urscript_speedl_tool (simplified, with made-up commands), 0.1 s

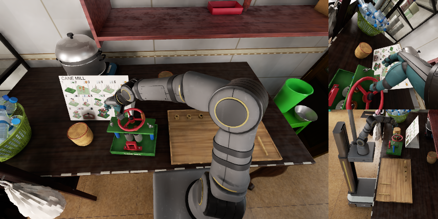R -214 507 379, -8 100 4, -89 -9 44, 66, tips 13 0 105, 18 79 106, 3 79 105. Base. Camera 1543, 0 79 61, 100 0 0

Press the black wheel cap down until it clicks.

speedl(in_tool([0.162, 0.075, -0.108, 0.00, 0.00, 0.00]), a=5)
rq_move(4)
set_thumb([0.000, 0.000, 0.000])
set_index([0.000, 0.000, 0.000])
set_middle([0.000, 0.000, 0.000])
set_base([0.000, 0.000, 0.00])
